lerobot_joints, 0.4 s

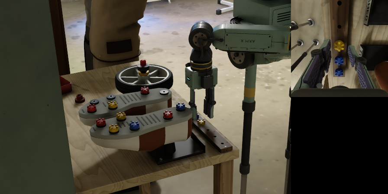R joints -99 108 70 132 63 92 58, 514 151 56, 0 0 -100, 100 -8 0, 36. Torso joints 591. Base. Camera 1219 1278 756, -38 -82 -44, -90 44 -5
{"j1.pos": -99.0, "j2.pos": 108.2, "j3.pos": 70.1, "j4.pos": 131.6, "j5.pos": 63.2, "j6.pos": 91.9, "j7.pos": 58.5, "grip.pos": 30, "t1.pos": 591.0, "forward.pos": 0.0, "left.pos": 0.0, "turn_left.pos": 0.0}

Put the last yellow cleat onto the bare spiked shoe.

{"j1.pos": -98.9, "j2.pos": 107.5, "j3.pos": 71.9, "j4.pos": 132.7, "j5.pos": 64.9, "j6.pos": 90.7, "j7.pos": 57.5, "grip.pos": 30, "t1.pos": 591.0, "forward.pos": 0.0, "left.pos": 0.0, "turn_left.pos": 0.0}
